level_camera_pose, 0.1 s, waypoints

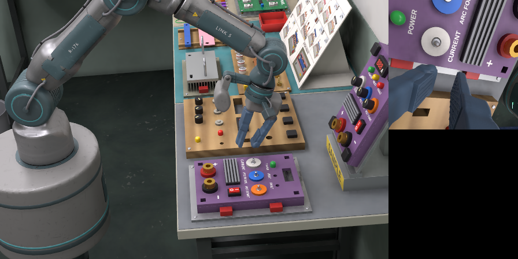R 59 943 1394, -31 95 -2, -95 -31 -4, 22. Base. Camera 1827, -4 54 84, 100 7 0
R515736599469595498405469496022 B500500500

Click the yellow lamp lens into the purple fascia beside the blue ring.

R494737615468595498405468497022
